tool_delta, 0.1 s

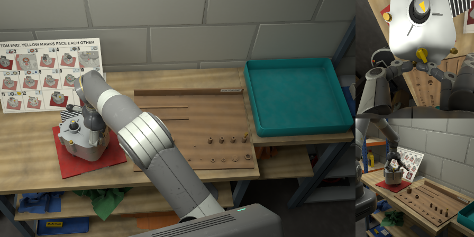R -218 1273 753, 0 100 1, 22 -1 98, 5, tips 0 -16 158, 30 123 159, 0 13 160, -30 123 159. Base. Camera 1441, 4 84 54, 100 -4 0

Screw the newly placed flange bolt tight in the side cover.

R500500500500500506498t500499500i500502498m500497500r500502498 B500500500
